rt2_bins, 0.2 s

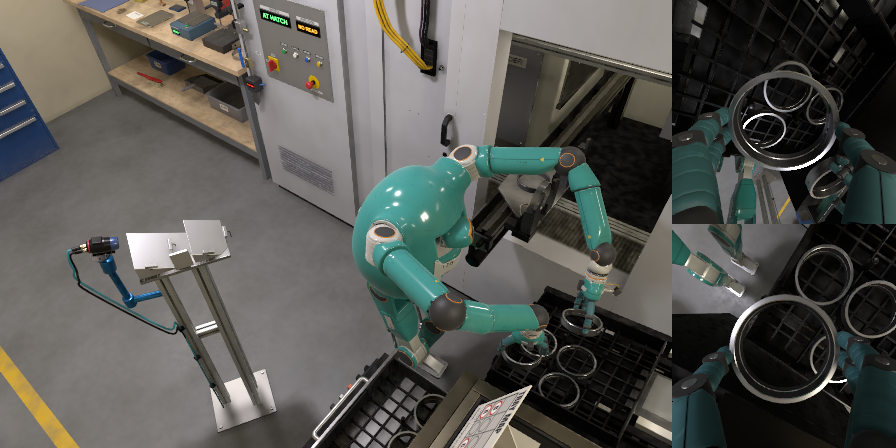R 467 -104 887, -6 16 -99, 81 59 4, 112, tips 0 -65 147, 12 64 148, -12 64 148. L 566 101 902, 13 -35 -93, 40 -84 37, 112, tips 0 65 147, 12 -64 148, -12 -65 148. Base. Camera 675 -1036 2363, -50 48 -72, 75 65 -9

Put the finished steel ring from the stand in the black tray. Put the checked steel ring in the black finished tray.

0 129 132 103 129 129 145 57 128 128 128 128 128 128 128 128 128 142 153 104 153 133 167 59 128 128 128 128 128 128 128 128 128 128 128 128
